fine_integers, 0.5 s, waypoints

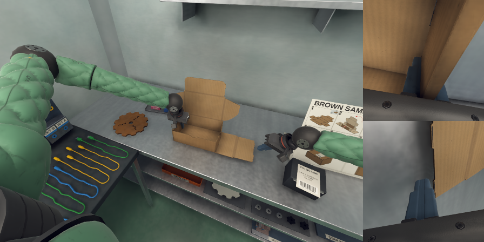R 693 -194 43, 26 48 -84, -7 87 48, 0. L 730 233 26, 26 -9 -96, 7 100 -7, 9. Base. Camera 141 26 651, 69 24 -69, 33 -95 0
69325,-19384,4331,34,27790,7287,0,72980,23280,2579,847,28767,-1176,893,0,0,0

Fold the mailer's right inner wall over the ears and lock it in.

69765,-16058,4331,-86,27799,7290,20,72980,23280,2579,835,28754,-1329,0,0,-31,-2
